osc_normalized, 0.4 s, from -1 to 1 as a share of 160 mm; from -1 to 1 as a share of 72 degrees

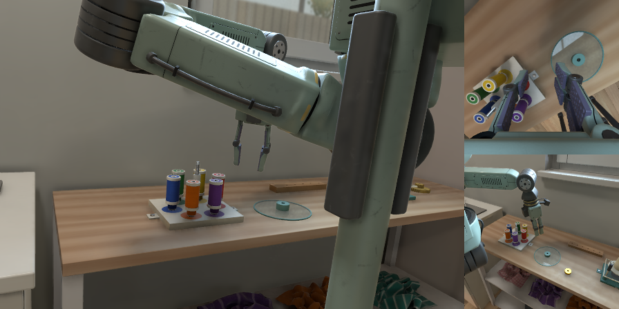R 583 -23 119, 18 -7 -98, -58 -81 -5, 44. Base. Camera -125 406 280, 87 -47 -18, -46 -88 9

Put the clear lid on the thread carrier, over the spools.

[-0.155, -0.399, -0.267, 0.056, 0.107, -0.149, 0.26, 0.000, 0.000, 0.000]
